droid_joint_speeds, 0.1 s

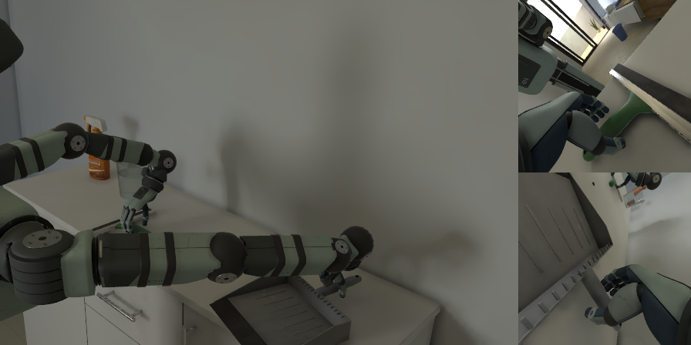R joints 92 35 30 16 -26 -70 -89, 658 -413 45, 29 -10 -95, 31 95 0, 41, tips 13 12 104, 18 66 105, 3 67 105, -10 67 102. L joints 107 1 5 44 -18 -100 -158, 539 191 25, 0 0 -100, 100 2 0, 48, tips 12 -9 104, 18 -69 105, 3 -70 105, -10 -70 102. Torso joints 621. Camera -278 -961 712, 71 61 -34, 66 -75 5

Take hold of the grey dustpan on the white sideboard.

[0.00, 0.00, 0.01, 0.00, 0.01, 0.00, -0.01, 0.48, 0.000, 0.000, 0.000, 0.000, 0.000, 0.000, 0.000, 0.000, 0.000, 0.000, 0.000, 0.000, -0.05, -0.01, 0.00, -0.03, 0.00, 0.02, 0.00, 0.40, 0.000, 0.000, 0.000, 0.000, 0.000, 0.000, 0.000, 0.000, 0.000, 0.000, 0.000, 0.000, 0.000]
